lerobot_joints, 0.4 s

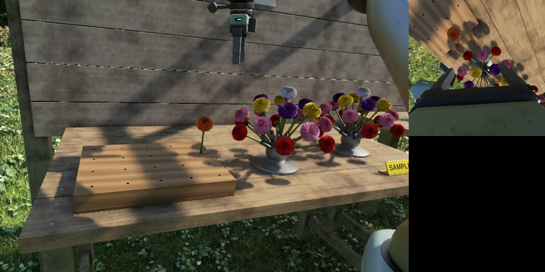R joints 28 31 10 55 -9 95 -39, 568 -239 332, -4 -6 -100, 32 -95 4, 110. Torso joints 422. Base. Camera 205 537 349, 49 -82 -30, -84 -53 8
{"j1.pos": 28.3, "j2.pos": 30.9, "j3.pos": 10.1, "j4.pos": 55.2, "j5.pos": -9.1, "j6.pos": 95.4, "j7.pos": -38.8, "grip.pos": 100, "t1.pos": 421.7, "forward.pos": 0.0, "left.pos": 0.0, "turn_left.pos": 0.0}

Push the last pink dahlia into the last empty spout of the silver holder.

{"done": true}
